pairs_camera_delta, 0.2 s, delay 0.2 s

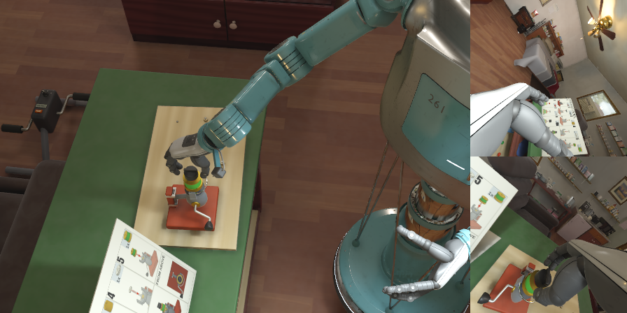R -104 34 1360, 5 56 83, -95 -23 21, 47, tips 14 16 124, 24 78 125, 7 78 125. L 312 201 1124, -97 -22 1, 22 -96 17, 96, tips 15 12 123, 21 -106 124, 4 -106 125. Camera 2159, -6 -54 -84

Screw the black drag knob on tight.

R: position x=-3 y=-39 z=-17 rotation rx=-8.9 ry=-1.8 rz=+1.8 thumb thumb_x=+0 thumb_y=+0 thumb_z=+0 index index_x=+0 index_y=+0 index_z=+0 middle middle_x=+0 middle_y=+0 middle_z=+0 | L: position x=+0 y=+0 z=+0 rotation rx=+0.0 ry=+0.0 rz=-0.1
